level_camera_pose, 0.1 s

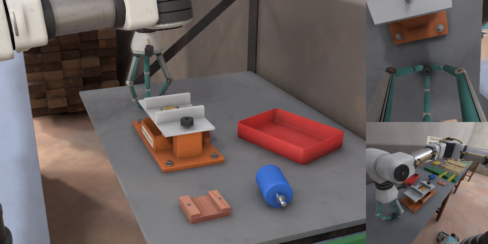R -100 479 1292, 0 100 0, -93 0 38, 23, tips 0 -18 198, 16 10 199, -14 9 199. Camera 1297, -1 38 92, 100 2 0
R475620573500600500407500538023t500500500i500500500m500500500

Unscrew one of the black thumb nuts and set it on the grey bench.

R475620573500600500408500538007t500512497i478490491m523490491
